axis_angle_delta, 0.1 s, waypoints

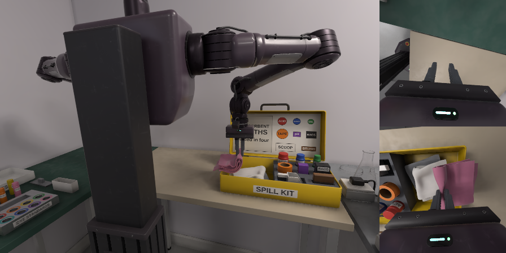R 336 -269 135, 0 0 -100, 6 100 0, 9. L 348 290 133, 0 1 -100, 100 6 0, 30. Base. Camera -511 -298 450, 94 27 -22, 27 -96 -5

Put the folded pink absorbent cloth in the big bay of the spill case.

right position: -0.1 -1.3 -0.7; rotation: -0.16 -0.08 0.98 2.5; gripper: 0.5
left position: -0.1 0.0 -0.1; rotation: -0.28 -0.55 0.79 0.7
base: 0.0 0.1 0.0
